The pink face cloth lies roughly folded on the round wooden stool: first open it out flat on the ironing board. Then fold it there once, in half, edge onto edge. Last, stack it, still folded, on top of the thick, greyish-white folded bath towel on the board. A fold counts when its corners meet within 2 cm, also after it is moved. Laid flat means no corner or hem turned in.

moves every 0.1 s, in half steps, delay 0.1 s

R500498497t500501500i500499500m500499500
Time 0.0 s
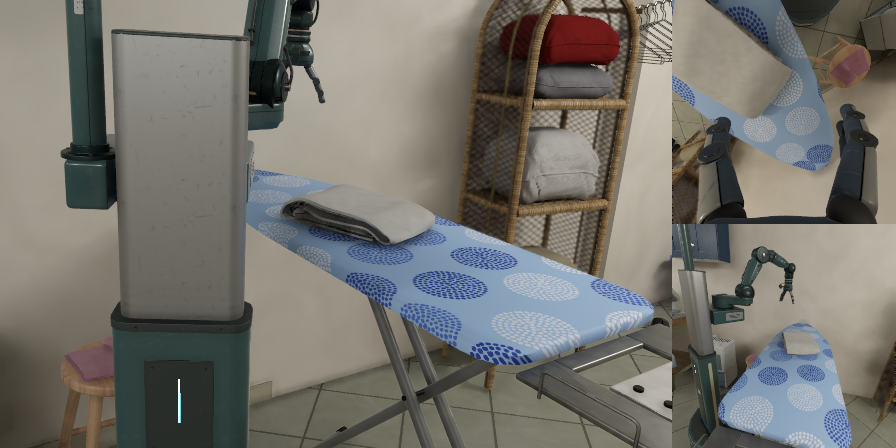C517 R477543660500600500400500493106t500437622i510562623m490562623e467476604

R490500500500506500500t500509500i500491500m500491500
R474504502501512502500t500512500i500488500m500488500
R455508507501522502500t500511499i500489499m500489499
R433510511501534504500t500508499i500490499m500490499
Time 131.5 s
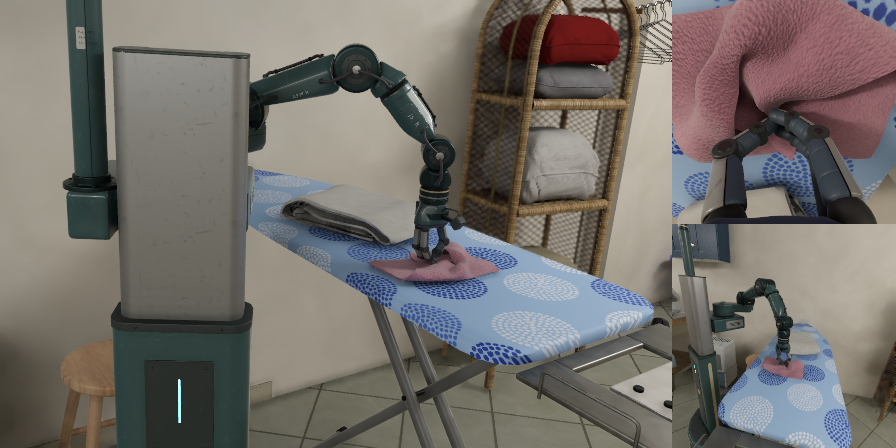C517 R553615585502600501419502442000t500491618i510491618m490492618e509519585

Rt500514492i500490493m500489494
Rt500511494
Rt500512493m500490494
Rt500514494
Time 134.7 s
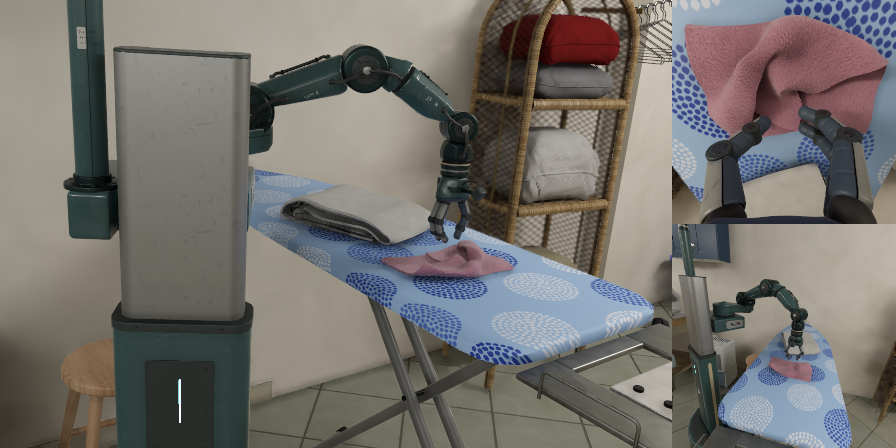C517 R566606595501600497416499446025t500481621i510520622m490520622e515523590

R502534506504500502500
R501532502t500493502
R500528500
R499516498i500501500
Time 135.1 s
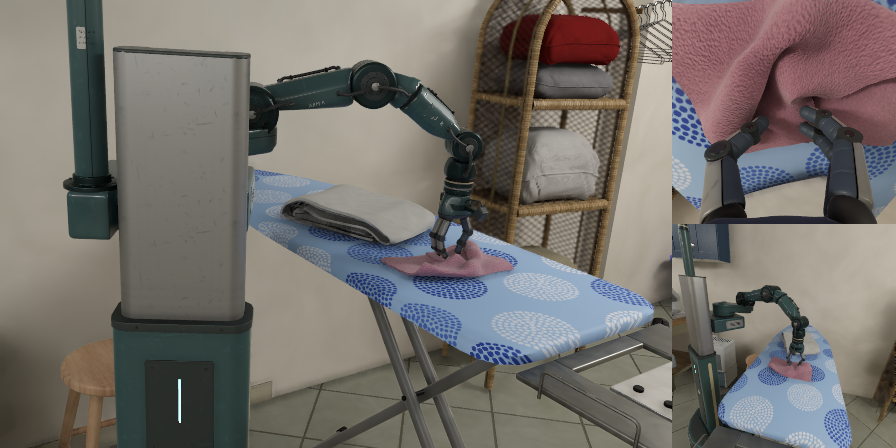C517 R566614596499600500416499446031t500477622i510523623m490523623e517528590

hold
Rt500498501
R499508498m500501501
Rt500497501m500502501
Rt500503501i500496501m500496501
Rt500504501
Rm500495500
Rt500506500i500495500m500494500
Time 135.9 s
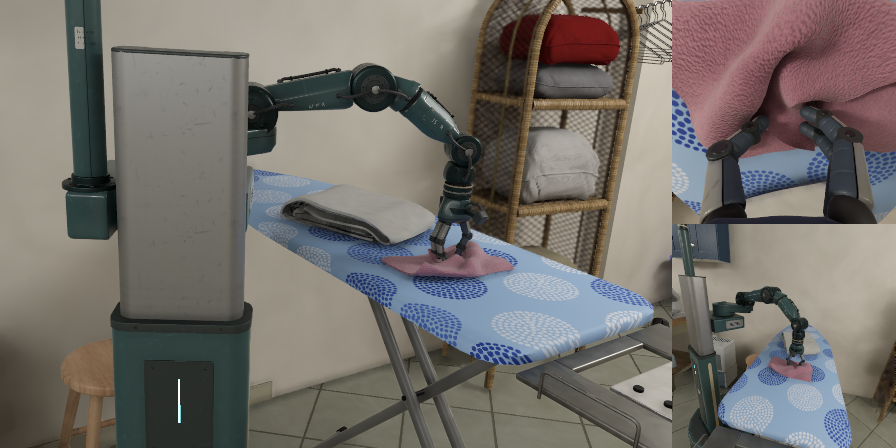C517 R567614596500600500416500446029t500478623i510522623m490522623e517529590

Rt500507500i500494500
Rt500502500m500494500
Rt500501499i500494499m500494499
Ri500493499m500493499
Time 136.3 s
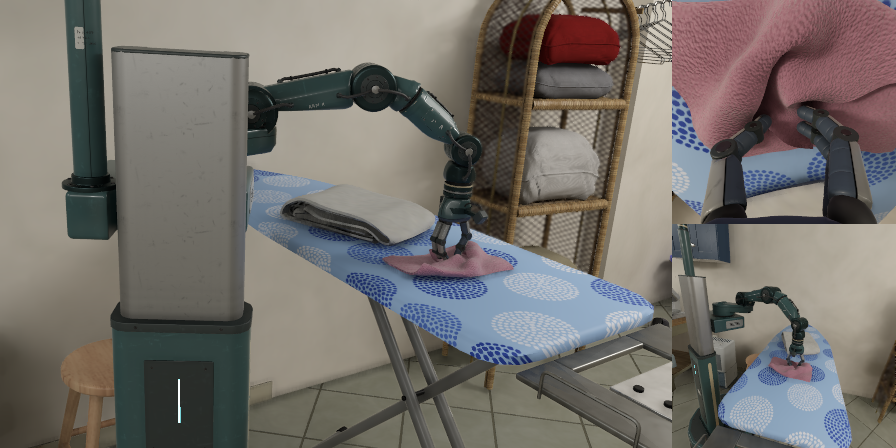C517 R567614596500600500416500446025t500479623i510519624m490519624e517529590

hold
Rm500499500
Rt500501500i500495500
Ri500495500
Ri500497500
Rt500514495i500489496m500489496
Rt500526488i500480491m500480492
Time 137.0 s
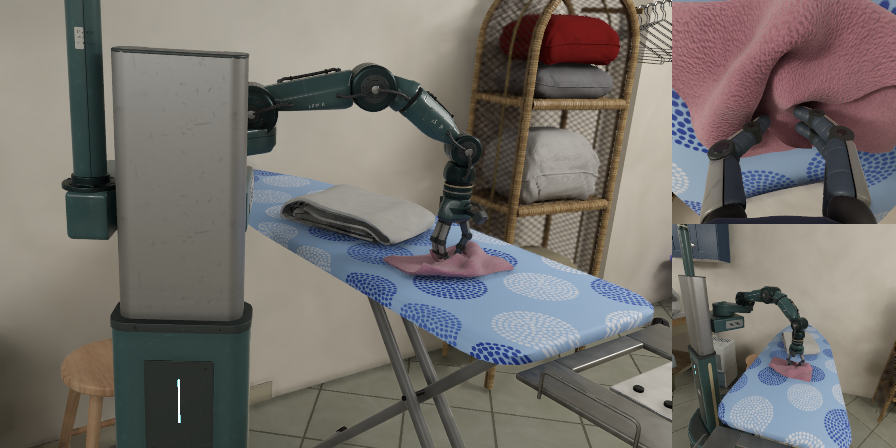C517 R566614596500600500416500446023t500479622i510516624m490518623e517529590

Rt500532482i500475487m500474488
Rt500524486i500480490m500479491
Rt500513493i500486494
Rt500511495m500488495
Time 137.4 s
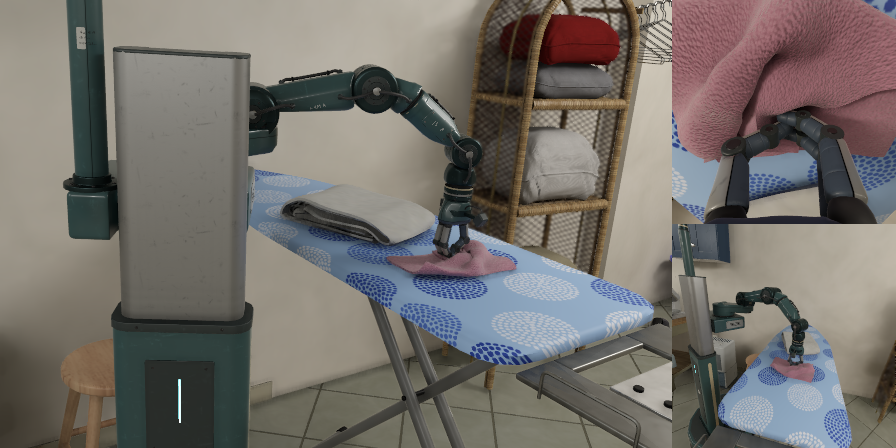C517 R567615596499600500416499446000t500501613i510500617m490500617e518529589

Rt500490509i500508506m500507506
Rt500497504i500502502m500501502
Rt500491506i500508504m500507504
Rt500498502i500501501m500501501
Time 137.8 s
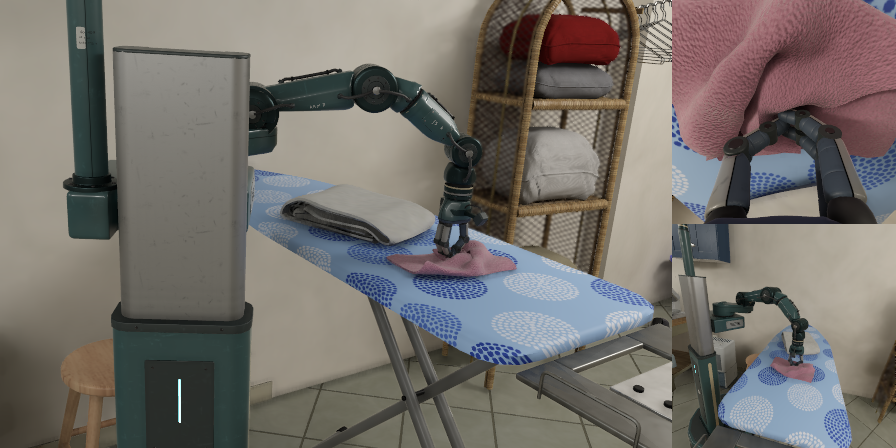C517 R567615596500600500416500446000t500498618i510502620m490502620e517529590

R497498500t500505498i500496499m500496499
Rt500511494i500491496m500491496
Rt500511494i500490495m500490495
hold
hold
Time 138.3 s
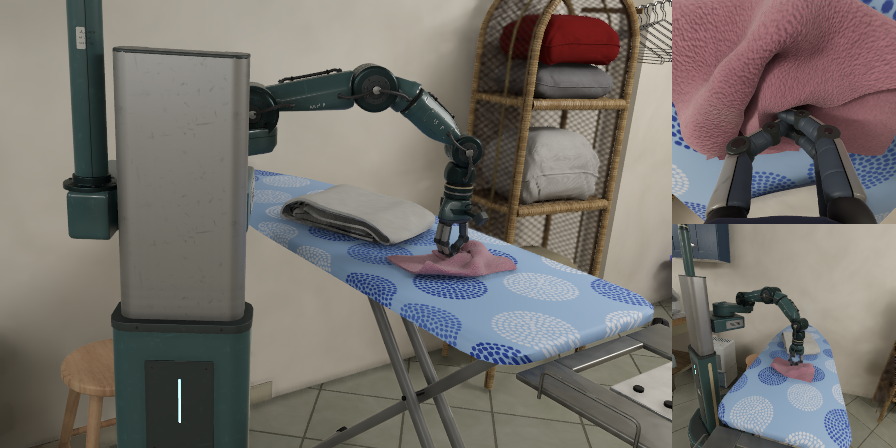C517 R567614596500600500416500446000t500502617i510500620m490501620e517529590

Rt500489505i500509503m500508503
Ri500510504m500510504
R497494500499500498500i500511504m500510504
R496480498i500510504m500509504
R496462498498500497500i500508503m500508503
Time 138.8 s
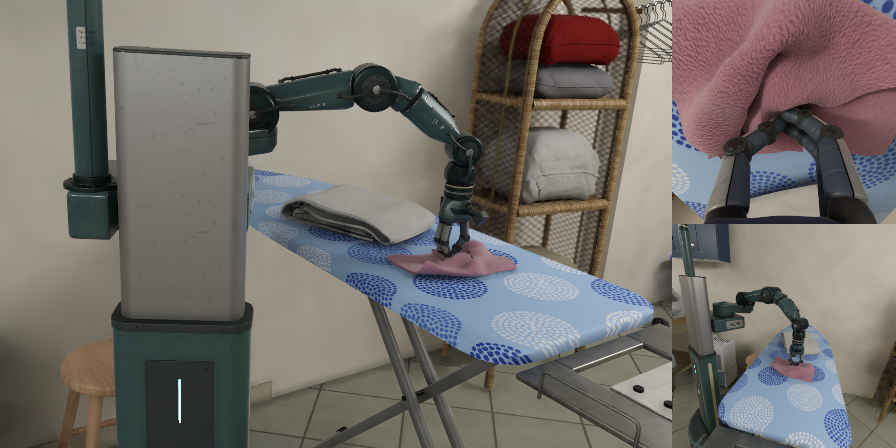C517 R567614596500600500416500446000t500494621i510506622m490506622e517528590

R497442500494500495500i500503501m500503501
R495428494487498490500i500497499m500498499
R492424486479496486500m500496498
R487426483475496484500
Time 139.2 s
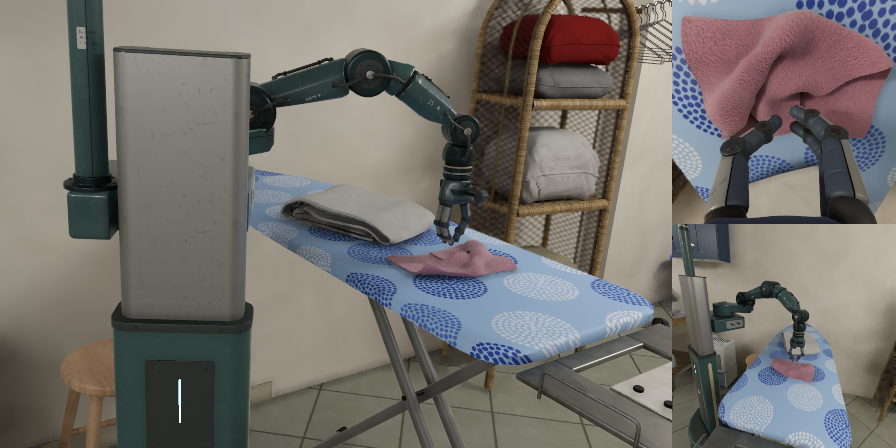C517 R566600595506600492417501445005t500491622i510511624m490511624e510517592

R486430478474496482500i500498499
R487440480478496484500
R491456485484496489500m500499500
R495474491488498494500
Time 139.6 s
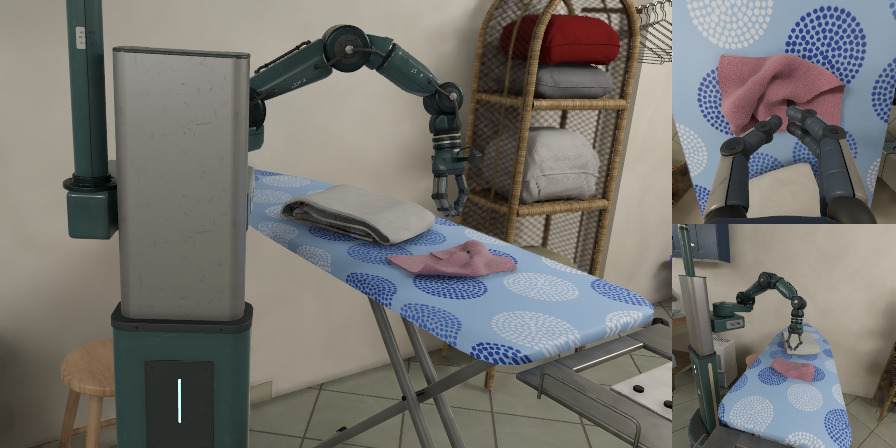C517 R564586591519595476419501442003t500491622i510508623m490509623e501509595

R498488497
R499496498
hold
hold
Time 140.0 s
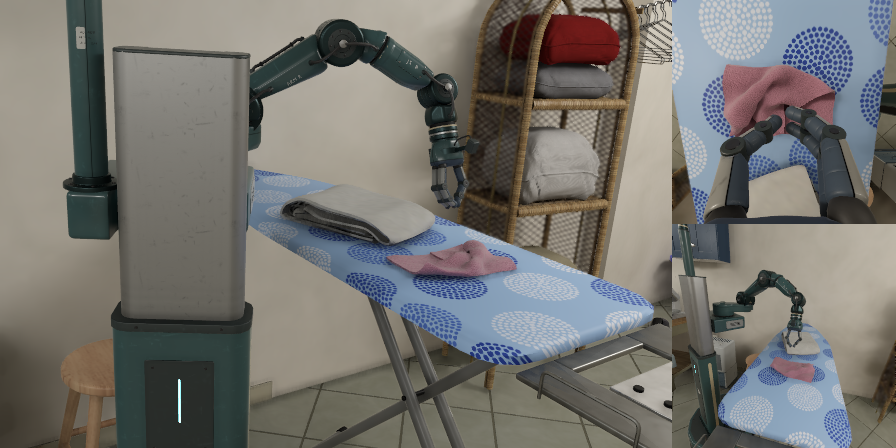C517 R564584590520594472419500442003t500491622i510508623m490508623e500509596

R500510503505502504500t500491500i500508500m500509500
R502518506510504507500t500483500i500517500m500517500
R504522505513504507500t500477500i500523500m500524500
R504524505513504507500
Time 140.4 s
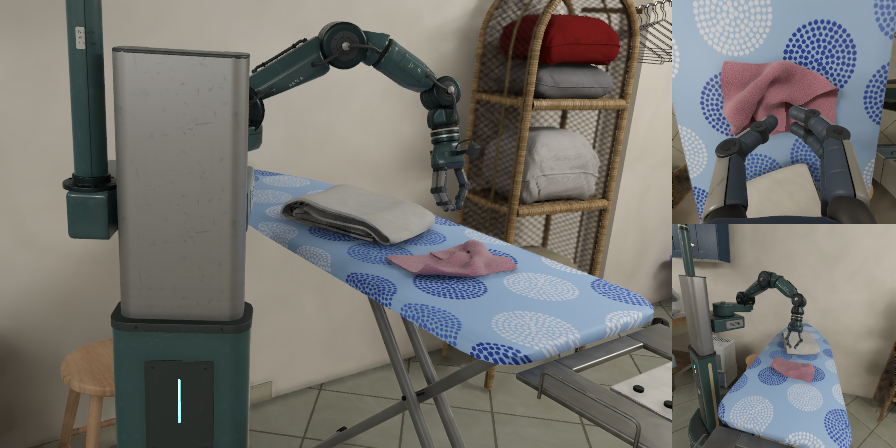C517 R564586591517595475418500443017t500483622i510515623m490515623e502510595

R502522506513504507500i500511500
R502522506513504507500
R504524505510504507500
R504530505510504507500
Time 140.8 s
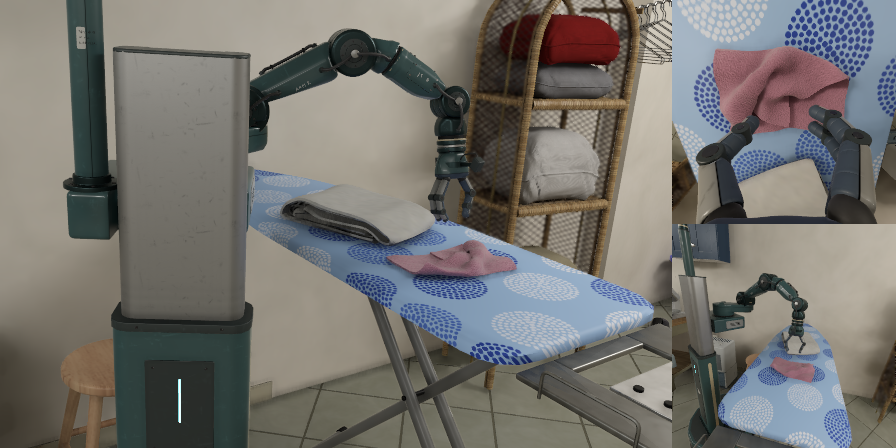C517 R565592593510598485416500446051t500467622i510532623m490533623e508514593

R505544506515506509500
R506556508519506511500
R505556506515504509500
R502548503509502505500
